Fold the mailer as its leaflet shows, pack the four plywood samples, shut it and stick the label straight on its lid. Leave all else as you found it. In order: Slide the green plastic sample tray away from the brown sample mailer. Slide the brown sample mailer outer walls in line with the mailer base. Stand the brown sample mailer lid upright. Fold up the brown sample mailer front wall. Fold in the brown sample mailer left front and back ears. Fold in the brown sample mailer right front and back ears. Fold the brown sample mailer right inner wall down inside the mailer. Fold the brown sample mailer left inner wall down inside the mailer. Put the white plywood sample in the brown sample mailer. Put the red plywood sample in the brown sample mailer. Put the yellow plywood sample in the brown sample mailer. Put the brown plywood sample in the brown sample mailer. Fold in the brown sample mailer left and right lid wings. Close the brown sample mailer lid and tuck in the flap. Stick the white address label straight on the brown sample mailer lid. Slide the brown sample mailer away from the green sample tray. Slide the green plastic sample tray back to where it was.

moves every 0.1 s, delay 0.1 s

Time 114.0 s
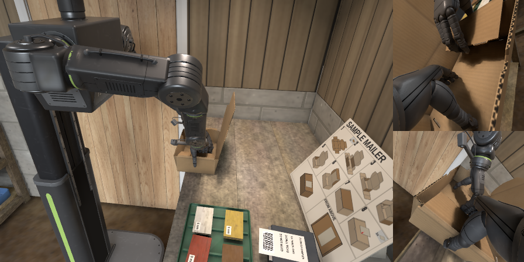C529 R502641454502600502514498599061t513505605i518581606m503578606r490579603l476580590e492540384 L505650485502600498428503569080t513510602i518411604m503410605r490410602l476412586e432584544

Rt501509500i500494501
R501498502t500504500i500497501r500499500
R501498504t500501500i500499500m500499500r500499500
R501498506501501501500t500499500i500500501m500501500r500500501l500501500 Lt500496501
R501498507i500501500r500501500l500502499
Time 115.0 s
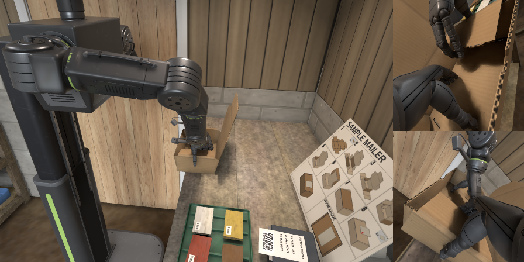C529 R502640457501600508515492599080t513490603i518589604m503587605r490588602l477585587e492542384 L505650485503600498428504569080t513510603i518411604m503410606r490410602l476412586e431584544

R498489497519501496500t500493497i500506496
R498489494520501496500i500502498l500502499
R498488493520501496500t502499499i500498501 Lm502501500
R498488492521502496500i500499500l499501499
R497488492521502496500t501502500
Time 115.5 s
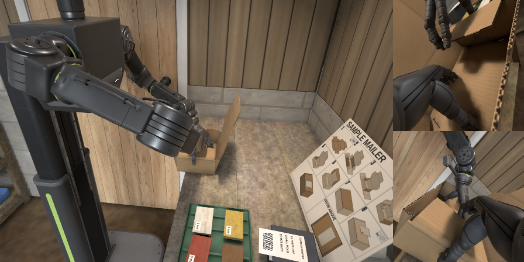C529 R502634457506594535515465592080t513481600i517593603m503593604r490594600l477592583e485558363 L505650485503600498428503569080t513510603i518411604m503410605r490410602l476412586e431584544

R497490493518501496500t499503500
R497493494514501497500
R498496496510501498500t499503501
R499498498e489511496 Lm502501502
Re497503499
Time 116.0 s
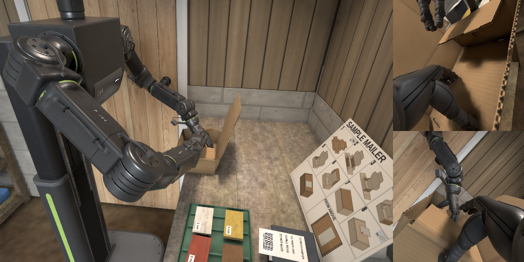C529 R501630456510583554515445582080t513484600i517590604m503593604r490594600l476591583e470576350 L505650485502600498428503569080t513510603i518411604m503410604r490410602l476412586e431584544

Rt500502501
hold
Rt500503501
Rt500502501
Rt500502501
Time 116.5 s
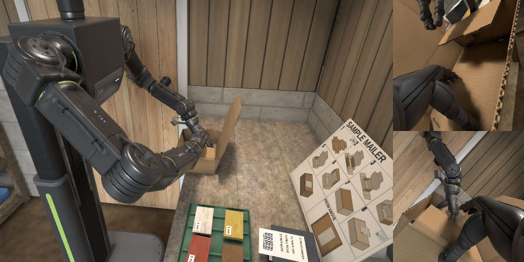C529 R501630456510583555515444581080t513486601i517590604m503593604r490594600l476591583e470576350 L505650485503600498428503569080t513510603i518411604m503410605r490410602l476412586e431584544

hold
Rm500501499
R491498496501501499500t500499500i500505497m500502499r500502499l500502499
R479496491503504499500m500502499
R467494487504507499500t500498499
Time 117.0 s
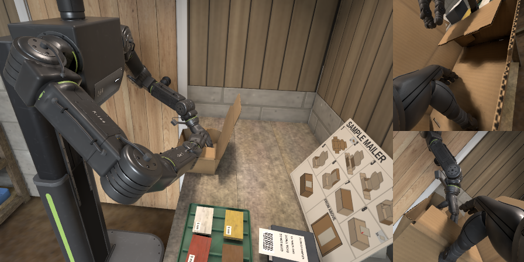C529 R500629455511582556515443581080t512485601i517591603m503594603r490595599l476593582e469576350 L505650485503600498428503569080t513510603i518411604m504410605r490410602l476412586e431584544

R461493487503510500500
R458493491497516502500t500499499
R456493498490523506500
R463493507484527513500e500506507
R475493514483528519500e518507526
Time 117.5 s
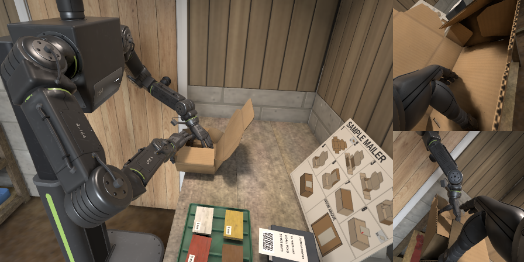C529 R483626451521585548536447577080t512484600i517592603m503595602r490596599l476593582e456582340 L505650485503600498428503569080t513510603i518411604m503410605r490410602l476412586e431584544

R489494522483526524500i501503498e531507543 Lm502502501
R498495527483525528500i501503498e534507555
R504494531484525531500i501503498e533505564
R506493532484525532500e532500567
R507493532484525531500e535487567
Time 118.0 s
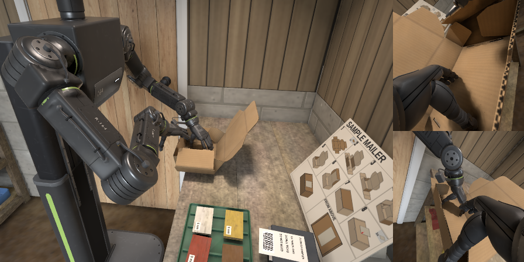C529 R479625460498598519577489563080t512483600i518591603m503595602r490596599l476593582e465585358 L505650485502600498428503569080t513510603i518411604m503410605r490410602l476412586e431584544

R507494531485525530500e543467565
R508506525487521525500e539460553
R508523516491515517500e525471537
R507538508495508509500i500504497e502499520
R505547502i500504497e483523509
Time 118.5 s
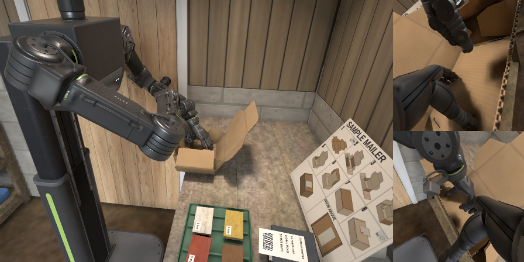C529 R480628471465593505588532534080t512483600i518592603m503595602r490596599l476593582e479575383 L505650485502600498428503569080t513510603i518411604m504410605r490410602l476412586e431584544

R508543498500501501500i500503498e479528504 Lm501503502
R515534496i500503498e482522501
R520522496i500503498e490512501
R523515496i500503498
R518512496i500503498
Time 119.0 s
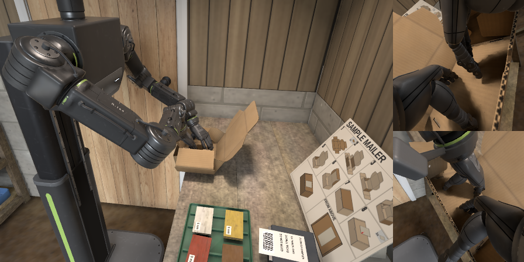C529 R486643471463593504588534532080t512483600i518592603m503595602r490596599l476593582e473583386 L505650485503600498428503569080t513510603i518411604m503410605r490410602l476412586e431584544

R511511497i500503498e495506502
R504509498e494507501
Ri500504498
Rm500502500
hold
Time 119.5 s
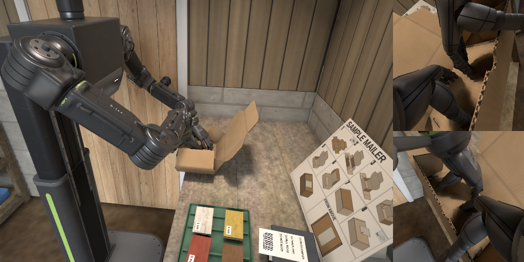C529 R490646471464593505589533532080t513483600i517592603m504594602r490596599l476593582e472584387 L505650485503600498428503569080t512510603i518411604m503410605r490410602l476412586e431584544

R500505498m499503500
Rt499501501m499504500 Lt501498500i500498499m502500499r500497499l500498499
L500492502t501505497i500491495m502494495r500491495l500492494
Rm499505500 L503472507t502511493i500486491m503488491r500490494l500489491
R500505498 L506451511500501500500t499515489i500485489m501481486r500485489l499488489
Rt500502500m499506499 L506440512t498515490i500487490m499485490r500489492e507466524
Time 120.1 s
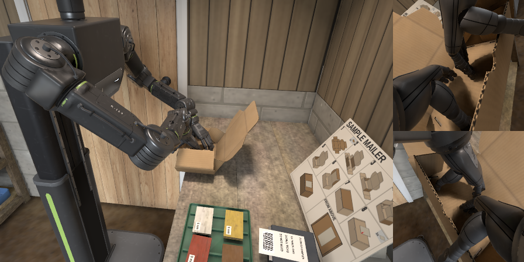C529 R490646471464593505589532533080t513483600i517592603m504593602r490596599l476593582e472585386 L505648486501600499428502569080t513514600i518403600m505404601r490403598l477405581e432583545

Rm498508499 L505444512497500502500t500511493r500491493e508464523
Rt500502500 L505451512492498506500r500495496l499496495e508464521
Rm498509499 L506465512483496511500t502503497l499497496e507468517
L506478511475493517500e503480510
Rm498510498 L506489511469490520500t500501499e498498501
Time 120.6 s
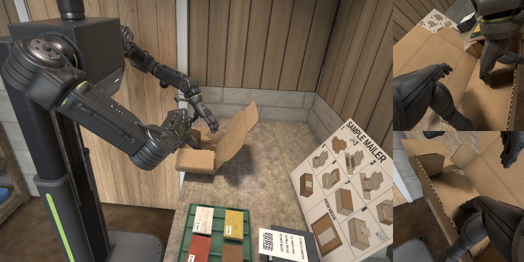C529 R490646471465593505589532533080t513485600i517592603m504593602r490596599l476593582e472585386 L507625492496599490427504568080t513530590i518390590m504389591r490389588l475396571e435568555

Rt499499500i500503498 L507493511466488522500e493515493
Rm498511498 L506495511465488522500
L505496510464488522500
Rm498512498 L504497510464488522500
Rm498512497 L505498509465488522500
